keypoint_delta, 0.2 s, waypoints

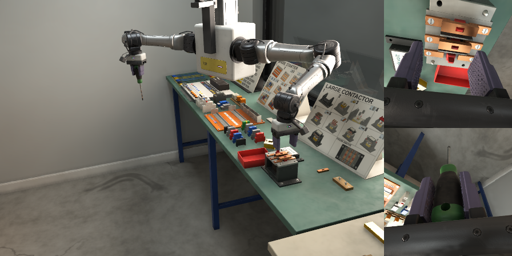R -324 448 1810, 0 100 0, -92 0 38, 31. L 322 621 1200, 0 100 0, -96 0 -26, 60. Base. Camera 763, -3 40 92, 100 7 0

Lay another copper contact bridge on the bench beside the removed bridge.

R500499500471501512529501489 L489503500500499500500499500 B500500500
